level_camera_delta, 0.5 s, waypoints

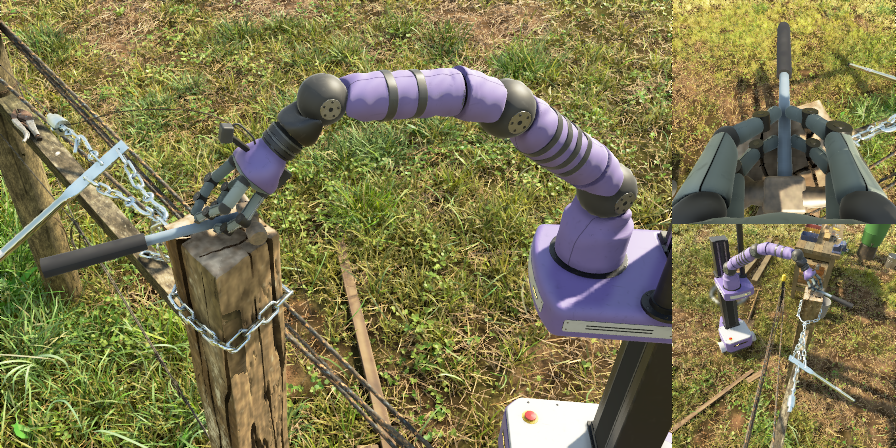R -205 626 826, -71 64 -28, -37 0 93, 3, tips 18 -10 146, 18 10 147, -18 13 143, -18 -13 143. Camera 1917, -1 61 79, 100 1 0

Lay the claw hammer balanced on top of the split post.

R498506509500500500501t500500500i500500500m500484493r500516492
